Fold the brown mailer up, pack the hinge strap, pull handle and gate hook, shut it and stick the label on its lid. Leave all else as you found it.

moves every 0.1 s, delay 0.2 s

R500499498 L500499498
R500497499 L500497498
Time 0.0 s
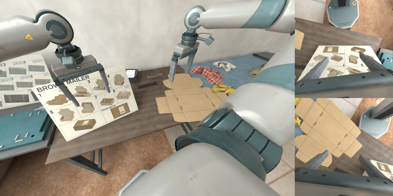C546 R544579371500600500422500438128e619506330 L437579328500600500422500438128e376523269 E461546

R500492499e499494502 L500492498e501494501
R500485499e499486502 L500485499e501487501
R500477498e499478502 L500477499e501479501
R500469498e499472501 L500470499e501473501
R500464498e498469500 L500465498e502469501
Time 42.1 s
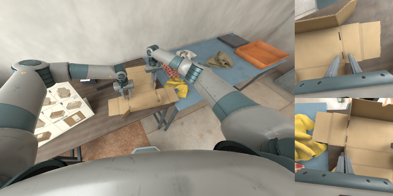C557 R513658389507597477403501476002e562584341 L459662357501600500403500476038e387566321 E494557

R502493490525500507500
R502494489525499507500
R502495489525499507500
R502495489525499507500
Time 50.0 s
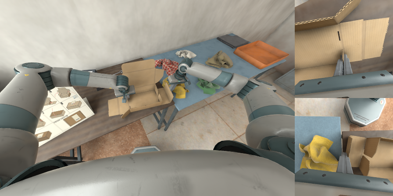C557 R543658369484599502404485475000e621587317 L459665358494597525403500475002e386569321 E494557

R468464492511501492515
R466473491510501495500
R465481491508501498510
R466489491507501500500
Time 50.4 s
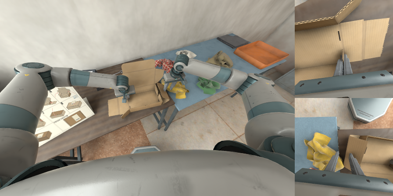C557 R536646367493599513404496474043e617583322 L459665358493597525403500475002e386569321 E494557

R468495492507500501507
R472500493507500502500
R476502493508500502506
R481505494508500502500
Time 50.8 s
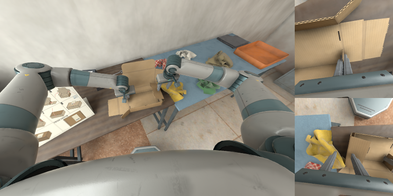C557 R525642364495598522403500475059e610585327 L459665358493597525403500475002e386569321 E494557

R485508495509500503500
R490514497510500503500
R494518498510500503500
R497515498508500502500
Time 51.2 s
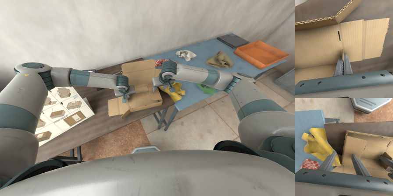C557 R519643362493595530403500475065e607588327 L459665358494597525403500475002e386569321 E494557

R499510499505500501503
hold
hold
hold
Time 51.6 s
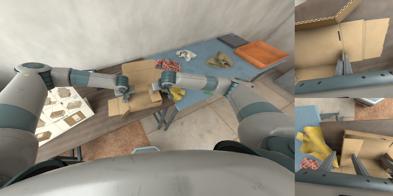C557 R517647362490591539403500475066e607593324 L459665358494597525403500475002e386569321 E494557

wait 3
L501503498498501499500
L501499497496501499500
L501497497490500498500
L501495497485500496500
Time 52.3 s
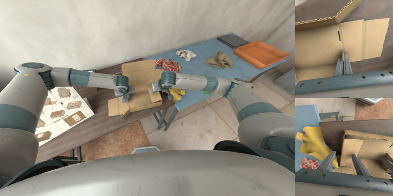C557 R517648362490591540403500475068e608593324 L459665358494597525403500475002e386569321 E494557

R500499499500500500500 L501495498487500497500
hold
hold
hold
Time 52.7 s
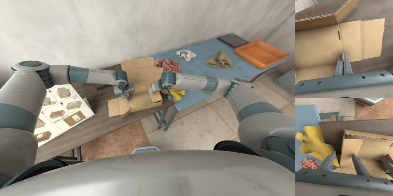C557 R517648362490591539403500475068e608593323 L459663357497599512403500475002e386567321 E494557

hold
hold
L500502499507500502500
L500504498512499503500e503503501
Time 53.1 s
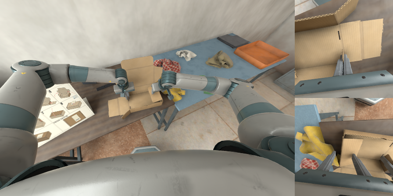C557 R517648361490591539403500475068e608593323 L459663357497599510403500475002e386567321 E494557

Re500497502 L500507498513499503500
R500502499501500500481 L500509498
R498511498506500501500 L500508498504500501500
R496522497510499502475
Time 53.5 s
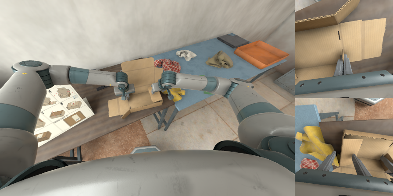C557 R517648361490591539403500475068e608593323 L459664357495598520403500474002e386567321 E494557

R498528497509499502500
R502528499506499502483
R506524501
R506525500500500500490
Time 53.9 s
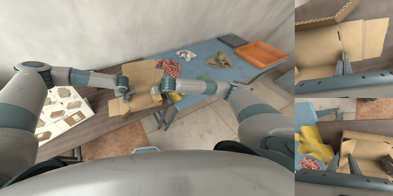C557 R517652362488588546403500474035e609596321 L459665357494597524403500474002e387568322 E494557

R506523500499500499490
R506522500498500499490
hold
hold
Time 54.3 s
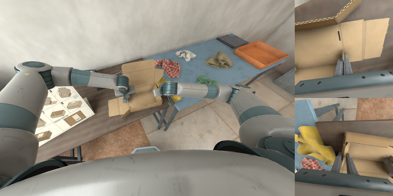C557 R518654363486585550403500474017e612598319 L459665358493597525403500474002e387568323 E494557

hold
hold
R502512499498500499490
hold
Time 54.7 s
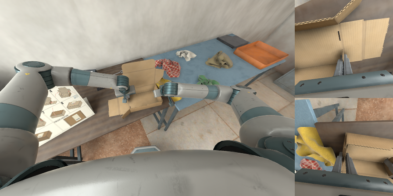C557 R519656363486586550403499474013e612599318 L459665358493597525403500474002e387568323 E494557

R501509498498501499497
hold
hold
hold
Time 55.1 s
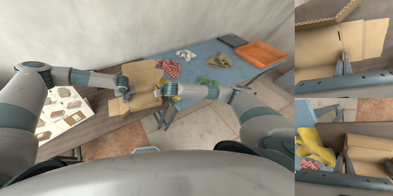C557 R519657363486586549403499474008e613599318 L459665358493597525403500474002e387568322 E494557

hold
hold
hold
R500509498498500499500
